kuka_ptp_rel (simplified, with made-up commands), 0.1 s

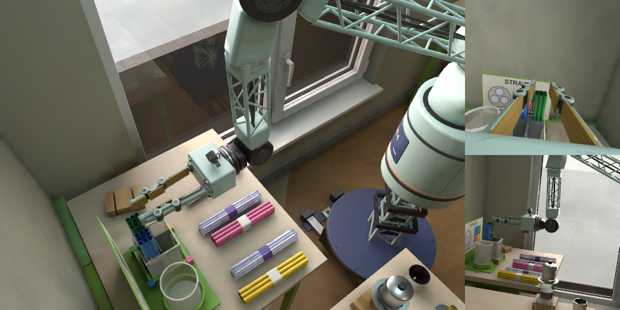R joints -22 63 121 -23 -92 -2, 830 467 1016, 70 71 -3, 71 -70 0, 40. Torso joints 220. Base. Camera 517 858 1802, 13 -60 -79, -98 -20 -1

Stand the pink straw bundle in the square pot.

PTP_REL {A1 -0.16, A2 -1.71, A3 1.42, A4 0.76, A5 3.86, A6 -0.40}
